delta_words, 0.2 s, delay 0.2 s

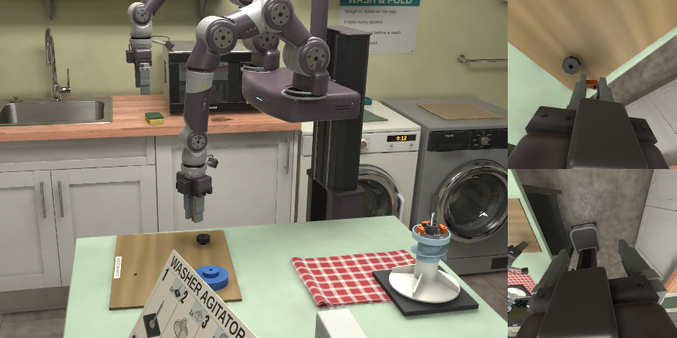R -340 405 1871, 0 100 0, -32 0 95, 94. L -150 687 1524, -1 100 0, -74 0 68, 23. Base. Camera 761, 1 34 94, 100 -2 0

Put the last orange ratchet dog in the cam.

R near 1 L right 87 up 32 near 45 ccw 9 close 23
